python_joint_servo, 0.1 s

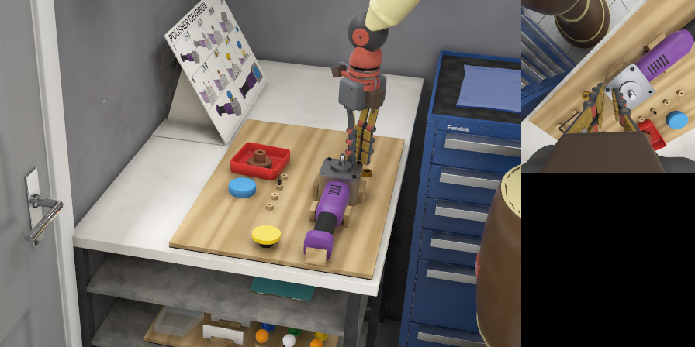R joints 15 3 35 106 0 36 -153, 475 -123 95, 0 0 -100, 68 74 0, 15. Torso joints 258. Base. Camera 385 1549 943, 15 -87 -48, -98 -19 2
arm.servo_j([0.270, 0.051, 0.607, 1.855, 0.000, 0.627, -2.670])
arm.gripper.move(0.015)
torso.move(0.258)
base.move(0.000, 0.000, 0.000)

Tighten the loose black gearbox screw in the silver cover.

arm.servo_j([0.270, 0.052, 0.607, 1.854, -0.001, 0.627, -2.670])
arm.gripper.move(0.000)
